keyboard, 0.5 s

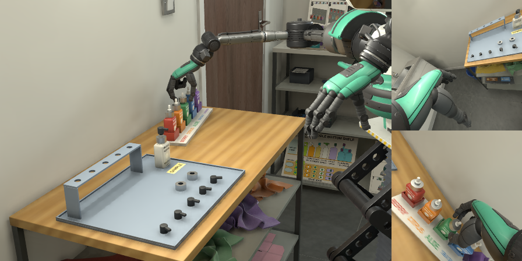R -62 529 1782, 1 100 1, -100 1 2, 38, tips 15 20 124, 24 73 126, 7 73 126, -10 39 64, -21 39 59. L 272 362 981, 0 100 0, 99 0 16, 96, tips 15 12 123, 21 -106 124, 4 -106 125, -13 -107 122, -28 -104 102. Base. Camera 636, -1 34 94, 100 3 0

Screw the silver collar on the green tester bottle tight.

R> w1 q49 x1 ring 0 0 2
